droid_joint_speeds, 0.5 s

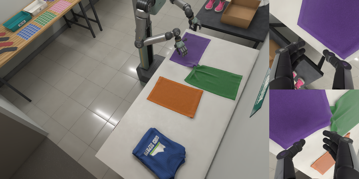R joints -7 25 -23 125 -13 -93 65, 445 -215 916, 39 -18 -90, 84 -34 43, 50, tips 0 -35 145, 23 33 147, 0 33 147, -23 33 147. L joints -3 28 -29 125 -21 -93 78, 439 197 914, 42 20 -89, -83 -32 -46, 50, tips 0 35 145, 23 -33 147, 0 -33 147, -23 -33 146. Torso joints 864. Base. Camera 829 -1412 2266, -37 39 -84, 85 51 -14

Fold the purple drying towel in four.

[-0.45, -0.57, 0.58, 0.11, -0.11, 0.03, -1.02, 0.60, 0.000, 0.000, 0.000, 0.000, 0.000, 0.000, 0.000, 0.000, 0.000, 0.000, 0.000, 0.000, -0.52, -0.60, 0.67, 0.12, -0.17, 0.04, -1.00, 0.60, 0.000, 0.000, 0.000, 0.000, 0.000, 0.000, 0.000, 0.000, 0.000, 0.000, 0.000, 0.000, 0.001, 0.000, 0.000, 0.000]
